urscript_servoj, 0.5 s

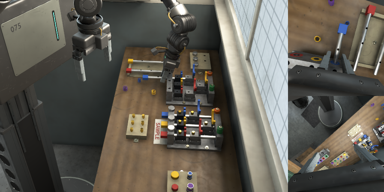R joints 134 -5 -96 119 -57 33 -138, 312 42 406, 0 0 -100, 0 100 0, 110. L joints 70 79 -109 100 -63 1 138, 270 541 45, -24 -13 -96, -48 88 0, 33. Torso joints 873. Base. Camera 875 -576 964, -42 65 -63, 84 54 0
servoj([2.3470, -0.0902, -1.6719, 2.0785, -0.9942, 0.5708, -2.4124]) # right
rq_move(0) # right
servoj([1.2199, 1.3832, -1.8954, 1.7473, -1.1038, 0.0256, 2.4010]) # left
rq_move(178) # left
set_torso([0.873])
set_base([0.000, 0.000, 0.0000])

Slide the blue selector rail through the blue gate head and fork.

servoj([2.3478, -0.0898, -1.6700, 2.0815, -0.9939, 0.5703, -2.4092]) # right
servoj([1.1714, 1.4537, -1.9028, 1.9055, -1.0582, -0.0567, 2.4637]) # left
set_base([0.000, 0.000, 0.0003])
